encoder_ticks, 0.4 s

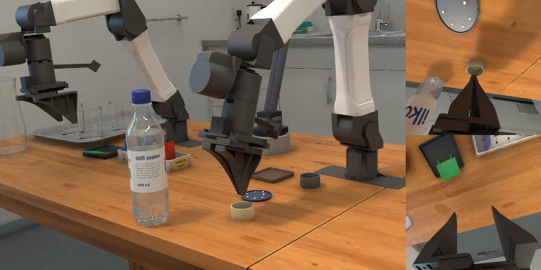R joints -1 26 71 84 88 1, 399 -297 868, -2 4 -100, 4 100 4, 75. L joints 8 4 117 40 94 10, 375 261 790, 33 2 -94, -6 100 0, 2. Camera 1030 905 1092, -65 -73 -21, -74 67 -7
2040,2348,2853,3005,3047,2064,75,2135,2088,3380,2506,3113,2167,2

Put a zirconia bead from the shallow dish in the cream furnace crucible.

2040,2348,2853,3005,3047,2064,75,2127,2102,3403,2465,3113,2160,0
